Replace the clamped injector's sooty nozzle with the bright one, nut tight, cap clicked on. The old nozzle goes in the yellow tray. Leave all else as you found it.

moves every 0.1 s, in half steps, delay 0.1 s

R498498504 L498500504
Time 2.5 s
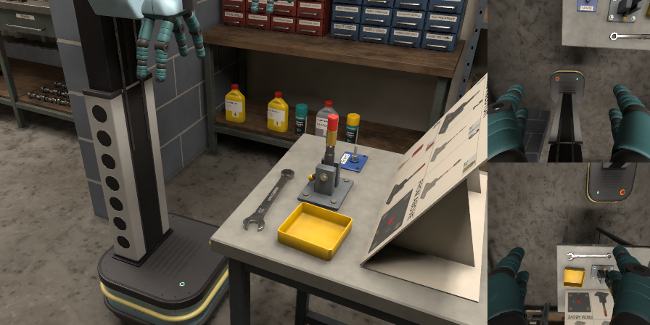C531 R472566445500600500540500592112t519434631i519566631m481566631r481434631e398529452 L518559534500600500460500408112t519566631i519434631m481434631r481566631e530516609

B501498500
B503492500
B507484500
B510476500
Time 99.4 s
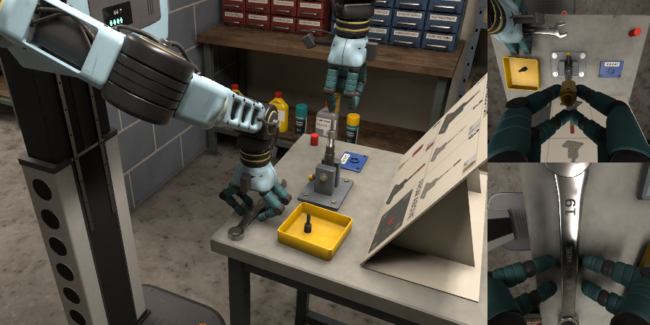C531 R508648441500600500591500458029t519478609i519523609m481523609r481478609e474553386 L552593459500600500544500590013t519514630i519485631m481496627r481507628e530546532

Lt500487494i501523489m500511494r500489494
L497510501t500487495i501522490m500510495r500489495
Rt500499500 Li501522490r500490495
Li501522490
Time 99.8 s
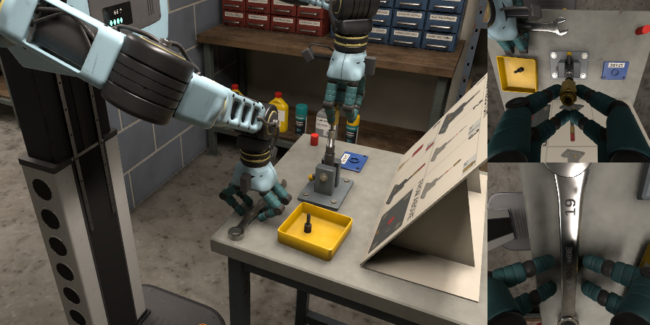C531 R508648441500600500591500458029t519478609i519523609m481523609r481478609e474553386 L552599459500600500543500590013t519514630i519485631m481496627r481507628e530548532

Li501522490
Lt500488495i501521490
Li501521490
Li501521490m500509495
L497502501i502521490m500510495
L497506501i502521490
L498510499i502521490
Rt500500501 L498512499i502521490
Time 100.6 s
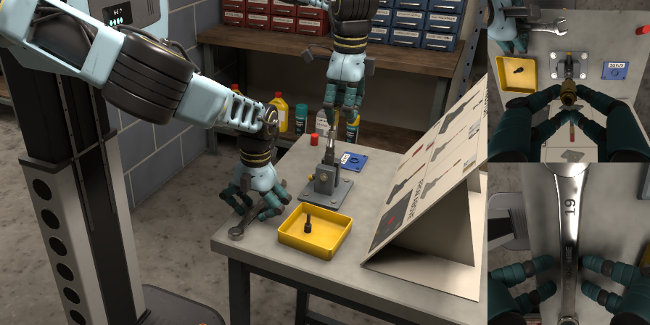C531 R508648441500600500591500458029t519477609i519523609m481522609r481478609e474553386 L552600459500600500543500590013t519514630i519485631m481496627r481507628e529548533

L498512499i502521490
Rt500501500 L498512499i502521490
L498512499i502521490
L498514499i502521490
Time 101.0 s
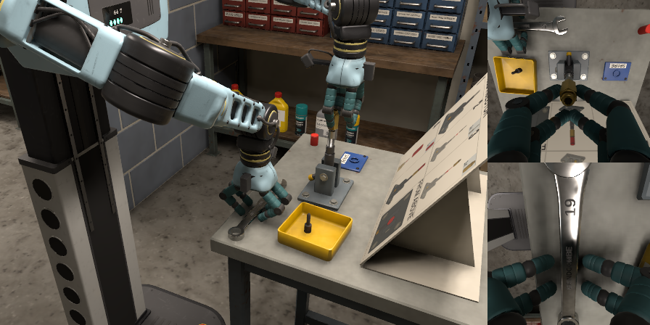C531 R508648441500600500591500458029t519477609i519523609m481523609r481478609e474553386 L552602459500600500543500590013t519514630i519485631m481496627r481507628e529549533

L497514501i502521490
Rr500499500 L497514501i502521490
L497512501t499488495i502521490
L498512499i502521490
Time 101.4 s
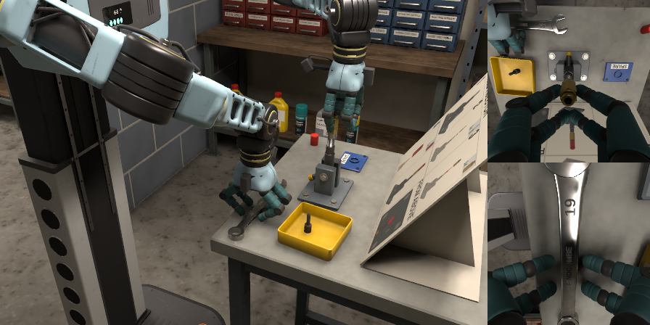C531 R508648441500600500591500458029t519478609i519523609m481522609r481478609e474553386 L552604459500600500543500590013t519514630i519485631m481496627r481507628e529550533

Rr500499501 L498512499i502521490
Rt500499500m500501501 L496514498i502521490
L498514499i502521490
L498512499i502521490
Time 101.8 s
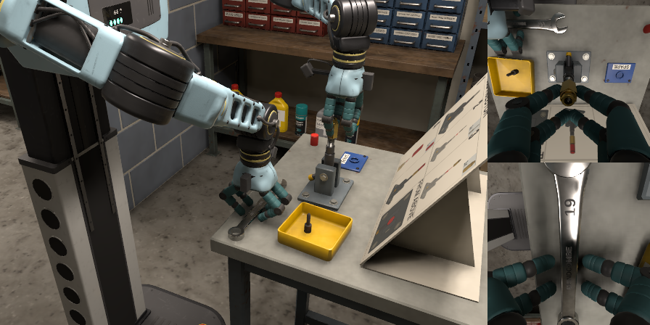C531 R508648441500600500591500458028t519478609i519522609m481522609r481477609e474553386 L552607459500600500543500590013t518514630i519485631m481496627r481507628e529551532

L498512499i502521490
L498512499i502521490
L498514499i502521490
L498514499i502521490
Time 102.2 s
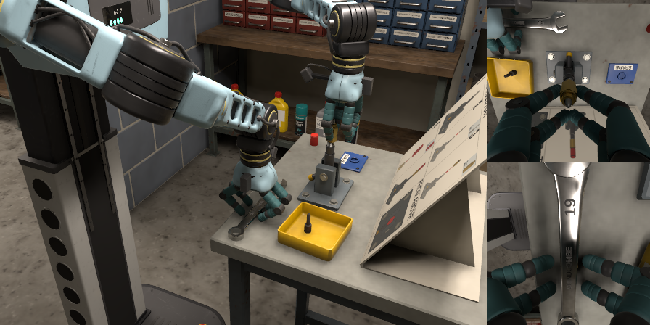C531 R508648441500600500591500458029t519477609i519522609m481522609r481477609e474553386 L552609459500600500543500590013t518514630i519485631m481496627r481507628e529552532

R498500499 L498498499i502521490
Lt500487495i502522490m500511494r500489494
Li502522490
Li502522490
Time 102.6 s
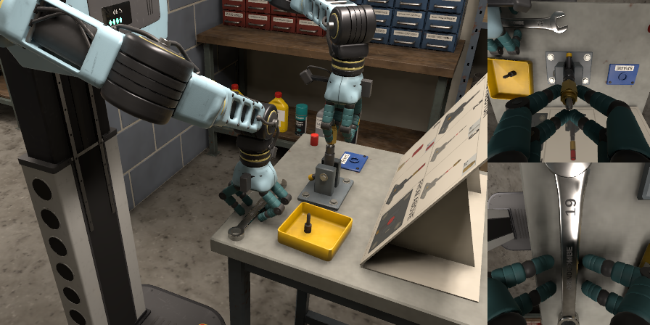C531 R508648441500600500591500458029t519477609i519523609m481523609r481477609e474553386 L551610459500600500543500590013t518515630i519485630m481496627r481507628e528552532

Li502522490
R498500499 Li502522490
Rm500501500 Lt500486495i502522490
L500500500t500486494i502523489m500512494r500488494
L501502498i502523489
L500502496500520500500i502522489
Rm500499500 L495502491500552500500i502522490m500511494
L490500487500590500500i502522490
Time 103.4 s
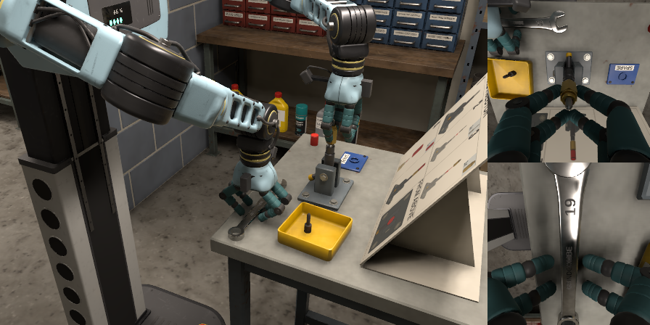C531 R508648441500600500591500458029t519477609i519523609m481523609r481477609e474553386 L552610459500600500545500589013t518514630i519485631m481496627r481507628e528552532

L486500486500620500500i502523489
Rr500501500 L482500486500636500500i502523489m500512494
L479502489500644500500i502523489
L477502493500644500500i502523489
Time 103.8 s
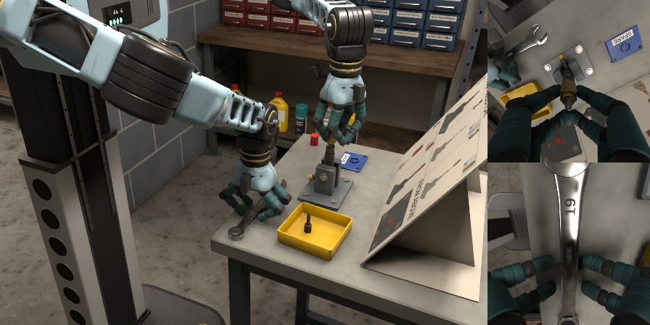C531 R508648441500600500591500458029t519477609i519523609m481522609r481477609e474553386 L550610457500600500588500548013t518514630i519485631m481496627r481507628e529551531

L475502498500646500500i502523489
L475500503500646500500i502523489
L477500508498646499500i502523489
L480502513498646499500i502523489
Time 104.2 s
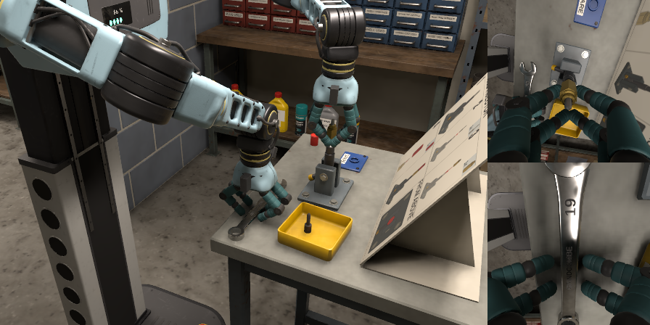C531 R508648441500600500591500458029t519477609i519523609m481522609r481478609e474553386 L546610457500600500594500467013t518514630i519485631m481496628r481507628e529550531

L482502517500646500500i502523489
Rr500499500 L485502520500646500500i502523489
L491502522500646500500i502523489
L497502523500646500500i502523489
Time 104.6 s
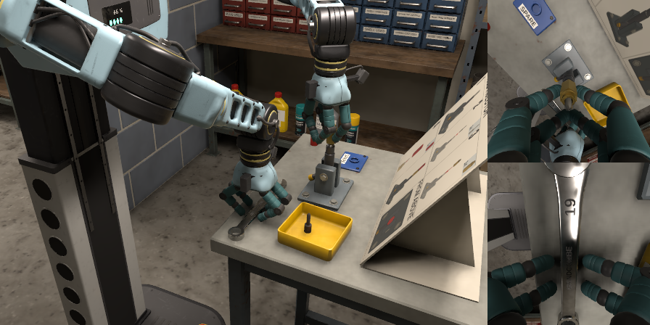C531 R508648441500600500591500458029t519477609i519523609m481522609r481478609e474553386 L543610460500600500538500407013t518514630i519485631m481496628r481507628e529548534

L501502524500646500500i502523489e500484515
Rm500501500 L506502522500644500500i502523489e500482515
L510502519500644500500i502523489m500512493
L515500517502644501500i502523489
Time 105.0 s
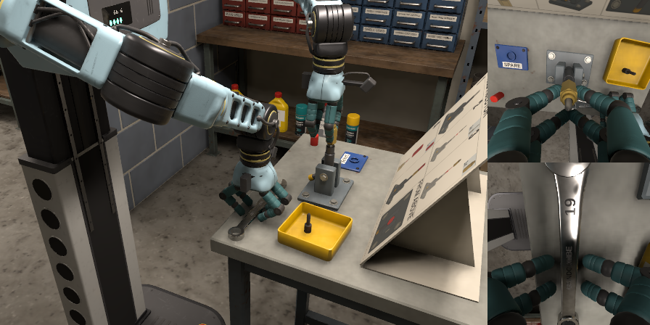C531 R508648441500600500591500458029t519477609i519523609m481522609r481477609e474553386 L543610463501600500456500410013t518514630i519485631m481496628r481507628e529545538

L518500514502646501500t501486494i502524488m500513493r500487493
L520502510502646501500i502524488
L522502505500644500500t500485494i502524488r500486493
Rr500501500 L522502498500644500500t500484494i502525488m500514492r500486492
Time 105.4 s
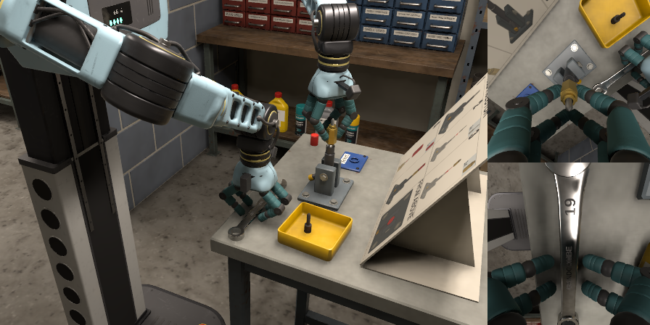C531 R508648441500600500591500458029t519477609i519523609m481523609r481477609e474553386 L546610466500600500403500474013t519515630i519486630m481496627r481507628e529544539

L522502494500644500500i502525488
L519502490500632500500i502525488
L513502490500614500500i502524488
L507502492501580498500t500484494i502523489m500513493r500486493
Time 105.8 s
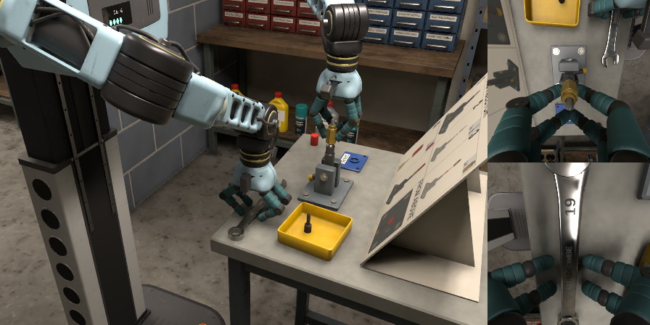C531 R508648441500600500591500458029t519477609i519523609m481523609r481478609e474553386 L550610465500600500416500554013t519515631i519486630m481496627r481507628e530543538

L504502495501544498500t500485494i502523489r500487493
Li502523489m500512493
Li502522489
Rr500499500 Li502522490r500488494
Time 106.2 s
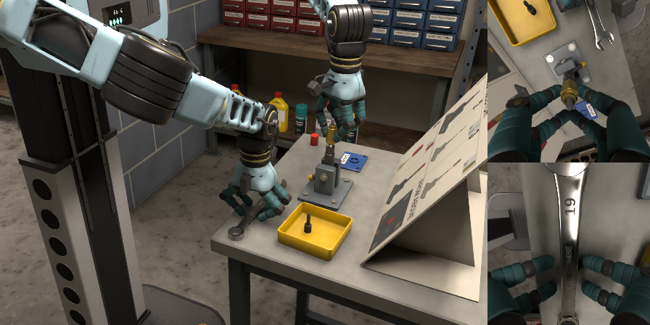C531 R508648441500600500591500458029t519477609i519523609m481523609r481478609e474553386 L551610464500600500440500580013t519515631i519486630m481496627r481507628e530542537

Li502522490
Lt500490497i502516494m500508496r500491496
L500500500t500497499i500505498m500502499r500497499
Lt500501500i500499500m500499500r500501500
Lt500503500i500497500m500497500r500503500
L497500501t500505500i500495500m500494500r500506500
L497498501500500500500t500506500i500493500m500488502r500509502
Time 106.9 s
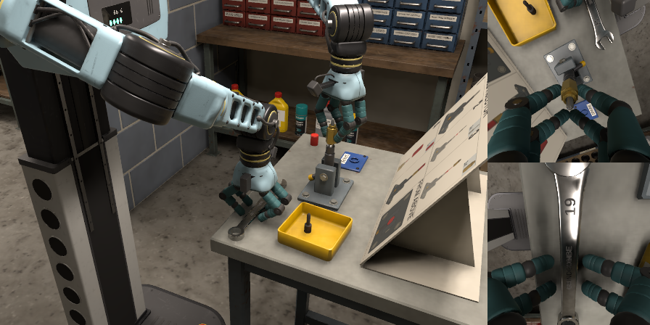C531 R508648441500600500591500458029t519477609i519523609m481523609r481477609e474553386 L551610464500600500440500580017t519517631i519484631m481494628r481509628e530542537

L496498500500492500500i500496500m500488503r500510502
L492498503500460500500t500501500m500490502r500508502
L486498507500420500500
L481498510500386500500m500496501r500503501e498498510
